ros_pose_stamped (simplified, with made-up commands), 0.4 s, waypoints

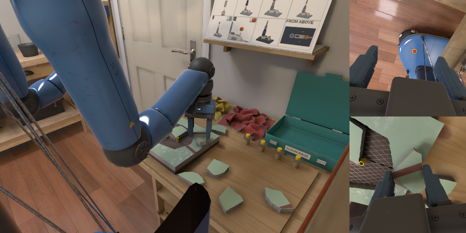R 461 -192 890, 0 0 -100, 44 -90 0, 49. L 400 260 911, 0 0 -100, 0 -100 0, 94. Base. Camera -60 -523 1318, 66 56 -50, 63 -78 -4
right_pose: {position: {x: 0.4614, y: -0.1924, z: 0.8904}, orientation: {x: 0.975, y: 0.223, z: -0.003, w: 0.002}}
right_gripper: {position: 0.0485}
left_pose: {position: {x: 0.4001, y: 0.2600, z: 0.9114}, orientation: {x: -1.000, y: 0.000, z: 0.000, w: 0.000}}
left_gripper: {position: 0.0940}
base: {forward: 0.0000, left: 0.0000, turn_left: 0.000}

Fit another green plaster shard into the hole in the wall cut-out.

right_pose: {position: {x: 0.4369, y: -0.1527, z: 0.8908}, orientation: {x: 0.997, y: -0.071, z: -0.003, w: -0.002}}
right_gripper: {position: 0.0386}
left_pose: {position: {x: 0.4000, y: 0.2600, z: 0.9114}, orientation: {x: -1.000, y: 0.000, z: 0.000, w: 0.000}}
